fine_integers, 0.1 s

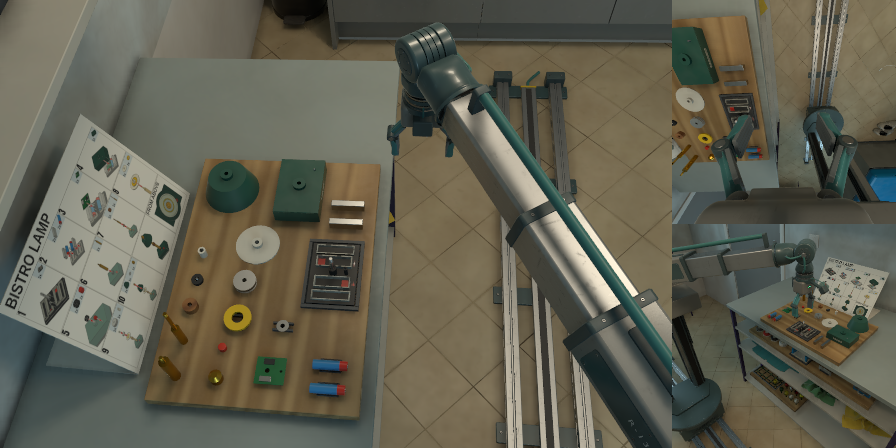R 680 409 279, 0 0 -100, 1 -100 0, 80. Base. Camera -57 397 1218, 52 13 -85, 12 -99 -8
68024,40923,27876,31368,124,77,7997,0,0,0

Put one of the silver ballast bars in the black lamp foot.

67088,48410,24176,31429,136,76,7999,-8,2,-1
